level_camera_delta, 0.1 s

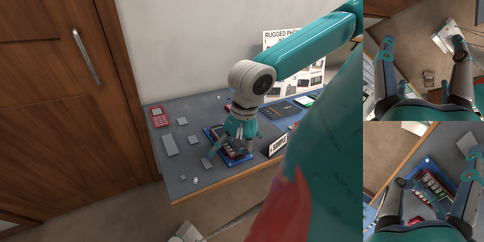R 166 336 237, 10 99 -11, -36 14 92, 2, tips 0 -8 112, 93 0 111, 0 8 112, -94 0 110. L -407 -35 42, 0 100 0, 71 0 71, 126, tips 0 73 123, 73 0 123, 0 -73 123, -73 0 123. Base. Head -45 43. Camera 1164, 0 68 73, 100 0 0

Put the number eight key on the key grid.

R497500501500500500498t500501499i500500500m500498499r500500500 L500500500 B500500500
